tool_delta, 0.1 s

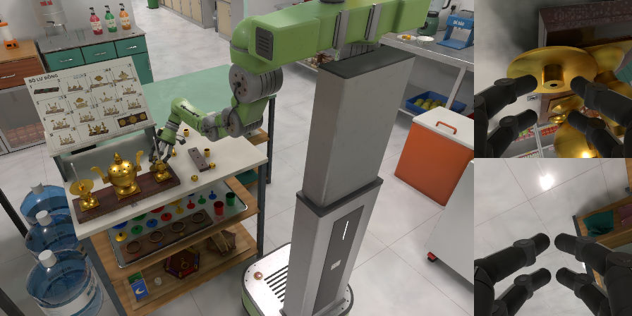R 447 684 1421, -3 97 24, -99 0 -12, 3, tips 19 -10 146, 18 10 146, -18 10 147, -18 -10 147. L -371 835 1076, -42 70 -58, 57 -29 -77, 29, tips 18 23 146, 18 -22 147, -18 -23 147, -18 22 146. Base. Camera 901, -2 61 79, 100 3 0

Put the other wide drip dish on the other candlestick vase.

R500500500500500500501t500500500i500500500m500500500r500500500 L500501509500500500499t500500500i500500500m500500500r500500500 B500500500
